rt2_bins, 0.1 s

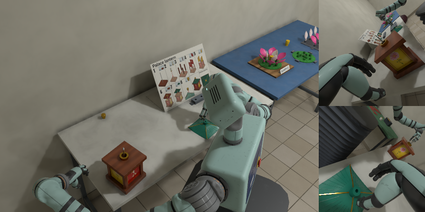R 258 -404 97, 1 0 -100, 15 99 1, 52, tips 12 7 105, 18 72 106, 3 72 105. L 543 282 180, 2 -34 -94, -6 94 -34, 40, tips 13 -13 104, 18 -65 105, 4 -66 105. Base. Camera -26 749 1167, 34 -68 -66, -89 -46 2

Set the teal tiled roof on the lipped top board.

0 129 129 126 129 127 128 89 128 128 128 128 128 128 128 128 128 128 128 128 128 128 128 130 128 128 128 128 128 128 128 128 128 128 128 128
